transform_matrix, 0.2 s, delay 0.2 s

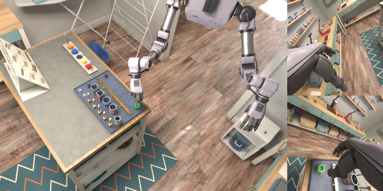R 627 -202 148, 0 0 -100, 82 58 0, 50, tips 15 14 124, 23 80 125, 5 80 125, -11 40 67, -27 38 59. L 592 425 293, 0 0 -100, -100 0 0, 96, tips 15 12 123, 26 -105 124, 5 -106 125, -16 -106 122, -40 -102 103. Base. Camera 1379 56 1292, -55 -16 -82, -40 91 9
right matrix: -0.579 0.815 0.001 0.627 0.815 0.579 0.000 -0.202 0.000 0.000 -1.000 0.148; gripper: 0.050; thumb: 0.015 0.014 0.124; index: 0.023 0.080 0.125; middle: 0.005 0.080 0.125; ring: -0.011 0.040 0.067; little: -0.027 0.038 0.059
left matrix: 0.000 -1.000 0.000 0.592 -1.000 0.000 0.000 0.425 0.000 0.000 -1.000 0.293; gripper: 0.096; thumb: 0.015 0.012 0.123; index: 0.026 -0.105 0.124; middle: 0.005 -0.106 0.125; ring: -0.016 -0.106 0.122; little: -0.040 -0.102 0.103
base: 0.000 0.000 0.000

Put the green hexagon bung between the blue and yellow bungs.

right matrix: -0.579 0.816 0.002 0.627 0.816 0.579 0.000 -0.200 -0.001 0.001 -1.000 0.082; gripper: 0.051; middle: 0.005 0.079 0.125; ring: -0.012 0.041 0.066
